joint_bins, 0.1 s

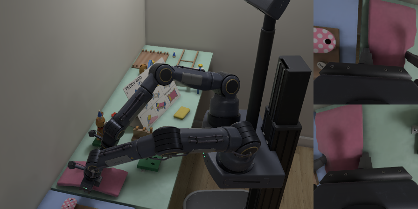R joints -22 78 5 56 -46 42 70, 651 73 17, 37 4 -93, -27 -95 -14, 0. L joints 16 66 19 59 -31 41 -7, 689 209 17, 29 -22 -93, -27 -95 14, 0. Torso joints 460. Base. Camera 412 1288 1191, -1 -82 -57, -100 2 0

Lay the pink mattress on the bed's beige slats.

127 125 129 129 129 130 127 0 127 125 128 129 129 130 128 0 128 128 128 128
